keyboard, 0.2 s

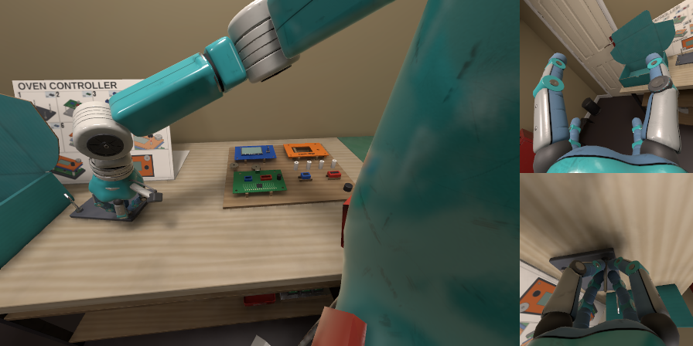R -317 306 280, -35 93 11, -84 -26 -47, 10, tips 0 -12 123, 12 0 124, 0 12 124, -10 0 124. L -453 -25 -266, -60 7 80, 78 -17 60, 126, tips 0 73 123, 73 0 123, 0 -73 123, -73 0 123. Base. Head -55 36. Camera 343, 0 59 81, 100 0 0

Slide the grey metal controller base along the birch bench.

R> x10 thumb 0 3 0 index -3 0 -1 middle 0 -4 -1 ring 4 0 -1
